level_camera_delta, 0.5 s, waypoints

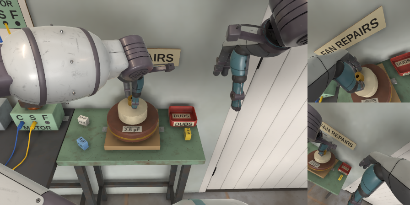R 202 312 437, 0 100 0, -3 0 100, 119, tips 21 -14 152, 30 130 154, 6 130 155. L -55 472 566, -1 100 -1, 27 0 -96, 39, tips 21 -29 154, 34 -88 155, 9 -88 154. Base. Camera 1432, 3 65 76, 100 -4 0

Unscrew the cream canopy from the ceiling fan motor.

R500500500500500500500t500500500i500500500 L499501499500583499499t500501500i500500500m500500500 B500500500
